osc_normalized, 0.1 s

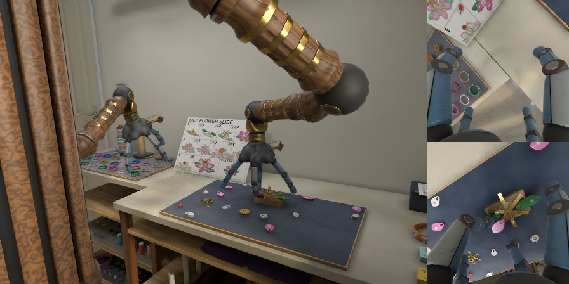R 627 -164 65, 0 0 -100, -96 -29 0, 29, tips 0 -24 179, 128 0 171, 0 25 179, -128 0 171. L 582 354 144, 34 0 -94, 0 -100 0, 195, tips 0 110 179, 110 0 179, 0 -110 179, -110 0 179. Base. Camera -298 -603 470, 81 55 -21, 55 -83 -4

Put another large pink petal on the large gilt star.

[0.000, -0.003, 0.019, 0.000, 0.000, 0.000, 0.69, 0.000, 0.000, 0.000, 0.019, 0.000, -0.016, 0.000, 0.000, 0.000, -0.020, 0.000, -0.016, 0.000, 0.000, 0.000, 0.000, 0.000, 0.000, -1.00, 0.000, 0.000, 0.000, 0.000, 0.000, 0.000, 0.000, 0.000, 0.000, 0.000, 0.000, 0.000, 0.000, 0.000, 0.000]
